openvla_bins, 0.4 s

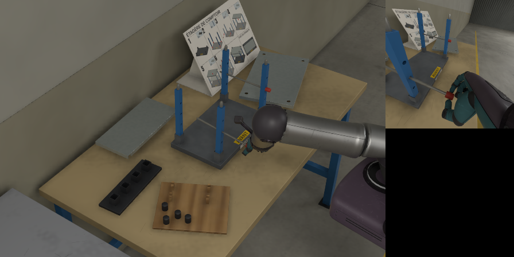R 198 73 2163, -37 52 77, 57 -52 63, 9, tips 17 29 106, 18 63 108, 6 43 74, -10 40 66, -21 38 59. Base. Camera 1564, 0 -77 -63

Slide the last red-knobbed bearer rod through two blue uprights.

128 128 128 128 128 128 4 128 131 127 129 125 128 128 128 128 128 128 128 128 129 128 128 128 128
